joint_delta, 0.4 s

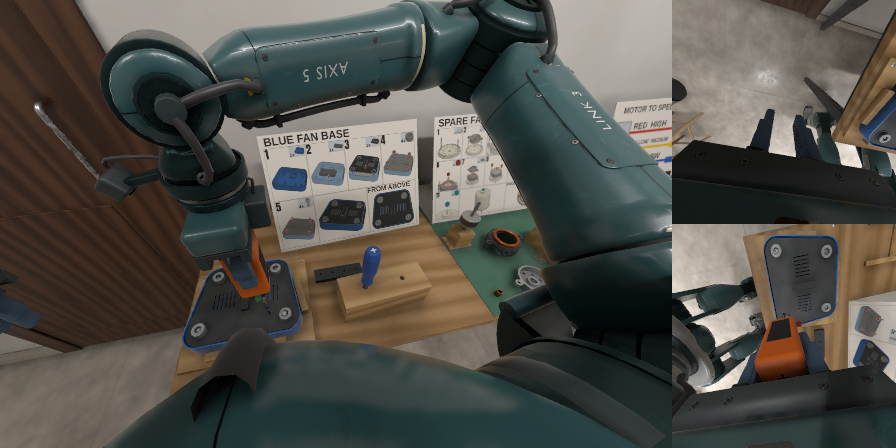R joints 112 12 -89 111 -68 86 13, 308 28 245, 0 2 -100, 100 -7 0, 42. L joints 118 78 -121 108 94 -85 -158, 399 402 145, 0 1 -100, -12 -99 -1, 27. Torso joints 352. Base. Head -19 46. Camera 106 -27 501, 66 -23 -72, -33 -94 0

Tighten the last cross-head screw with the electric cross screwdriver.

R500538501539504504506489 L500500500501499500501500 B500500500 E501500
